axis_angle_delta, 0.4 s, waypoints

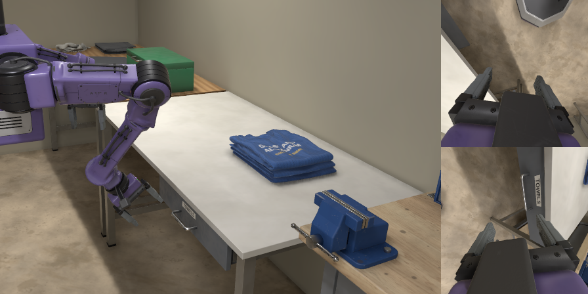R 404 -139 803, 64 5 -77, 77 -2 64, 91. L 338 254 952, 5 0 -100, -84 54 -4, 92. Base. Camera -56 -1396 1546, 46 81 -37, 88 -47 5

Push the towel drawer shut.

right position: -4.3 -1.7 2.2; rotation: 0.53 0.84 0.16 4.3; gripper: 9.4
left position: 0.0 0.0 0.0; rotation: 0.68 -0.21 -0.70 0.1
base: 0.0 0.0 0.0
